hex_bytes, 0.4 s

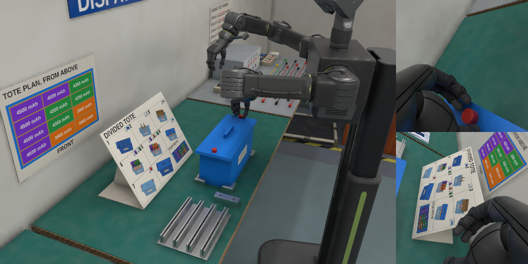R 86 476 1479, 0 100 0, -80 0 -59, 27, tips 13 20 105, 20 59 105, 6 59 105, -8 33 55, -18 33 50. L 193 663 1414, 0 100 0, 59 0 -80, 27, tips 13 -19 105, 20 -59 105, 5 -59 106, -8 -34 53, -17 -33 48. Base. Camera 839, 1 47 88, 100 -2 0

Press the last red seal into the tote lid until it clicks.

800800800800800800ACF8008008008008008008008008008008008008008008007FE7FE794800800800A9780080080080080080080D8038007FE805819800800800800800800
